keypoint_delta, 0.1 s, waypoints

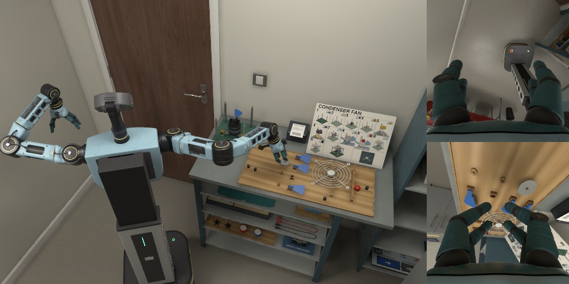R 317 1298 1247, 40 92 0, 4 -2 100, 21, tips 19 -18 131, 19 19 131, -19 18 131, -19 -18 131. L -818 1143 1360, 0 100 0, 98 0 18, 112, tips 19 66 131, 19 -66 131, -19 -66 131, -19 66 131. Base. Camera 1457, -2 69 73, 100 4 0

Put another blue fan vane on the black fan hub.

R536524450491501488504502477t500501500i500499500m500500500r500500500 L500500501r500500500 B500500500
